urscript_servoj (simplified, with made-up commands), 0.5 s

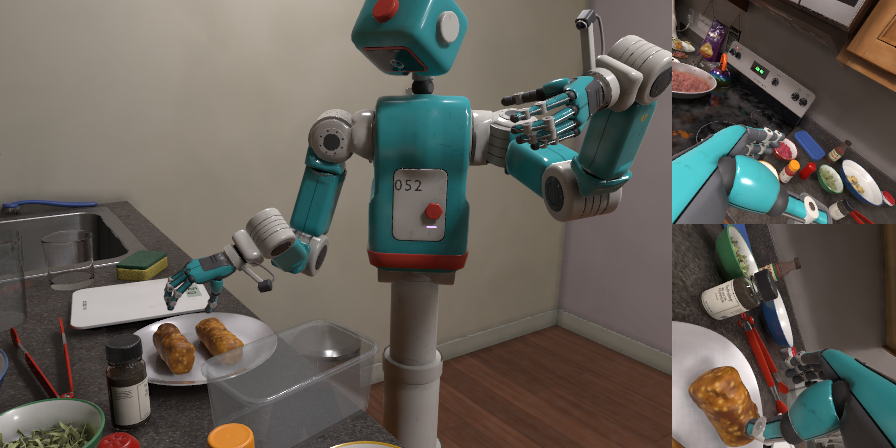R joints -5 14 13 125 -33 -88 31, 264 -343 107, -4 -44 -90, 59 -73 34, 50, tips 10 1 82, 14 61 83, 3 61 83, -8 61 80, -18 63 71. L joints 72 17 -3 78 69 -89 65, 430 80 413, -7 -97 -24, -98 2 20, 63, tips 10 8 81, 14 -69 82, 3 -70 83, -8 -70 80, -19 -69 68. Torso joints 624. Camera 1052 -32 455, -96 -11 -26, -11 99 0
right: servoj([-0.0888, 0.2526, 0.2328, 2.1861, -0.5778, -1.5305, 0.5454])
right: rq_move(54)
right: set_thumb([0.010, 0.001, 0.082])
right: set_index([0.014, 0.061, 0.083])
right: set_middle([0.003, 0.061, 0.083])
right: set_ring([-0.008, 0.061, 0.080])
right: set_little([-0.018, 0.063, 0.071])
left: servoj([1.2553, 0.2948, -0.0575, 1.3539, 1.2058, -1.5571, 1.1325])
left: rq_move(0)
left: set_thumb([0.010, 0.008, 0.081])
left: set_index([0.014, -0.069, 0.082])
left: set_middle([0.003, -0.070, 0.083])
left: set_ring([-0.008, -0.070, 0.080])
left: set_little([-0.019, -0.069, 0.068])
set_torso([0.624])

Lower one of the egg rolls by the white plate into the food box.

right: servoj([-0.0939, 0.2382, 0.2385, 2.1890, -0.5811, -1.5414, 0.5554])
right: rq_move(53)
right: set_thumb([0.010, 0.001, 0.083])
